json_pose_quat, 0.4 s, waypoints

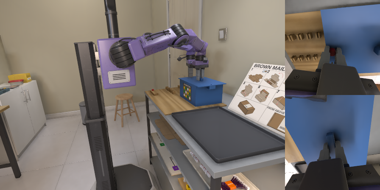R 604 20 163, 0 0 -100, 100 -2 0, 17. L 607 162 160, 0 0 -100, -28 -96 0, 17. Base. Camera -6 -997 407, 18 94 -29, 97 -21 -7
{"right": {"position": [0.604, 0.020, 0.163], "rotation": [0.000, 0.714, 0.700, 0.001], "gripper": 0.017}, "left": {"position": [0.607, 0.162, 0.160], "rotation": [0.001, -0.990, 0.143, 0.001], "gripper": 0.017}, "base": [0.000, 0.000, 0.000]}

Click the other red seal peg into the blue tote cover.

{"right": {"position": [0.604, 0.020, 0.172], "rotation": [0.000, 0.717, 0.697, 0.000], "gripper": 0.036}, "left": {"position": [0.606, 0.162, 0.171], "gripper": 0.034}}
